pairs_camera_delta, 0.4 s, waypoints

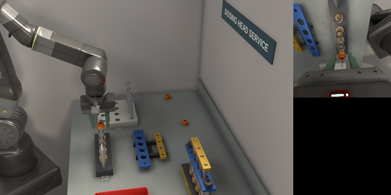R -162 92 1225, 0 75 66, -99 10 -12, 39. Camera 809, -2 -86 -51

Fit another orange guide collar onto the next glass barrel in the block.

position x=+0 y=-9 z=-6 grip=-1
